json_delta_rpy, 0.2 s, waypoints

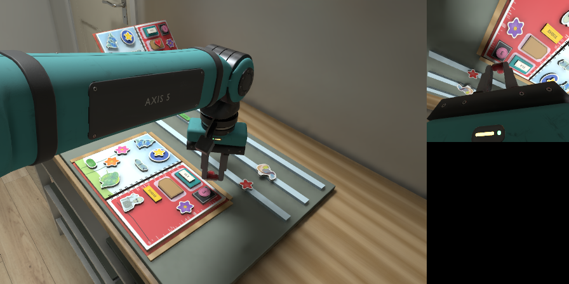R 712 82 77, 1 0 -100, -62 78 -1, 24. Camera 345 -199 492, 64 50 -59, 66 -74 9

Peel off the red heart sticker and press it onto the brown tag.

{"arm": {"position": {"x": -46.3, "y": 44.7, "z": -7.0}, "rotation": {"roll": 0.4, "pitch": 0.2, "yaw": 0.0}, "grip": 0.00}}
